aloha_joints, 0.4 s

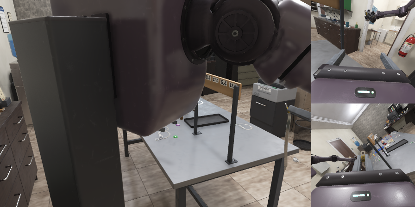R joints 10 58 -23 80 -38 64 -113, 512 -258 366, 34 93 12, 78 -21 -58, 11. L joints 38 55 -86 65 0 72 -133, 454 210 206, 12 -99 -7, -99 -13 10, 110. Torso joints 865. Base. Camera -277 -333 634, 72 61 -33, 64 -77 -3
[0.665, 0.959, -1.496, 1.136, 0.004, 1.263, -2.314, 1.00, 0.180, 1.013, -0.399, 1.396, -0.655, 1.109, -1.969, 0.10, 0.865, 0.000, 0.000, 0.000]

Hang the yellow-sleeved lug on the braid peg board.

[0.665, 0.958, -1.496, 1.134, 0.004, 1.263, -2.314, 1.00, 0.182, 1.013, -0.400, 1.394, -0.656, 1.110, -1.969, 0.00, 0.865, 0.047, -0.109, 0.224]
